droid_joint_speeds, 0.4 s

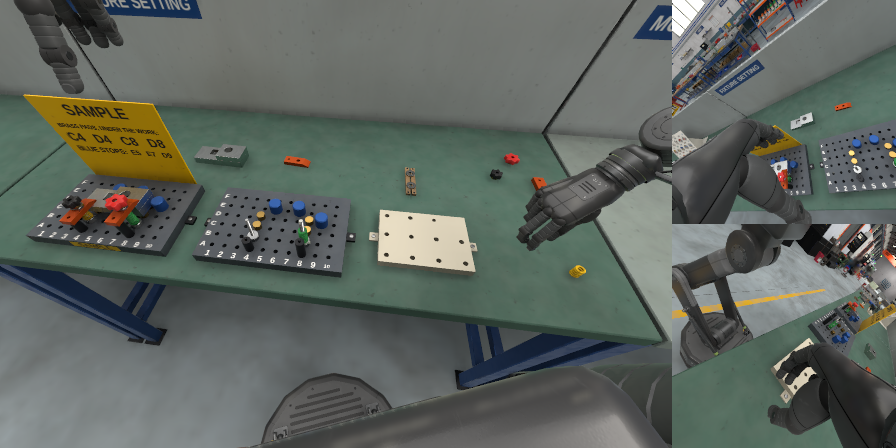R joints 100 97 -102 97 126 -90 -94, 276 -465 119, 0 1 -100, -6 100 1, 36, tips 15 21 125, 24 73 126, 6 72 125, -10 40 66, -22 39 60. L joints 120 41 -72 103 87 -104 60, 428 164 429, 0 0 -100, -100 0 0, 96, tips 15 12 123, 21 -106 124, 4 -106 125, -13 -107 122, -28 -104 102. Torso joints 336. Base. Head -12 51. Camera 71 -18 541, 60 -13 -79, -21 -98 0

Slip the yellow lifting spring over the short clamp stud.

[0.03, -0.08, -0.32, -0.73, -0.10, -0.35, -1.03, 0.62, 0.000, 0.000, 0.000, 0.000, 0.000, 0.000, 0.000, 0.000, 0.000, 0.000, 0.000, 0.000, 0.000, 0.000, 0.000, -0.01, 0.01, 0.00, 0.01, 0.00, 0.01, 0.00, 0.00, 0.000, 0.000, 0.000, 0.000, 0.000, 0.000, 0.000, 0.000, 0.000, 0.000, 0.000, 0.000, 0.000, 0.000, 0.000, 0.004, 0.000, 0.000, 0.000, 0.00, 0.00]
